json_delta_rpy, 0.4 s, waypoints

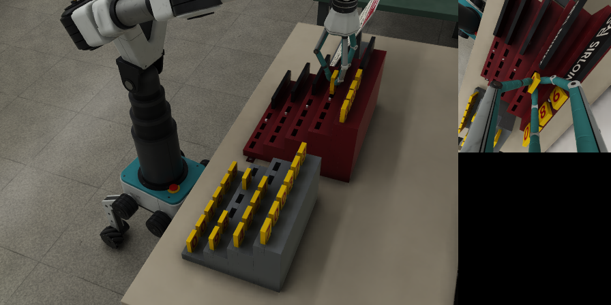R 615 100 990, -1 0 -100, 99 15 -1, 16, tips 0 -11 201, 13 8 199, -14 8 200. Base. Camera 985 -941 1772, -41 59 -70, 85 53 -5

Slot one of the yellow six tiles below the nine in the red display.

{"arm": {"position": {"x": 0.8, "y": 0.8, "z": -3.8}, "rotation": {"roll": 0.2, "pitch": -0.2, "yaw": 0.0}, "grip": 0.01, "thumb": {"thumb_x": 0.0, "thumb_y": 9.6, "thumb_z": -3.0}, "index": {"index_x": -1.7, "index_y": -6.3, "index_z": -1.5}, "middle": {"middle_x": 1.0, "middle_y": -6.7, "middle_z": -1.1}}, "base": {"forward": 0.0, "left": 0.6, "turn_left": 0.0}}
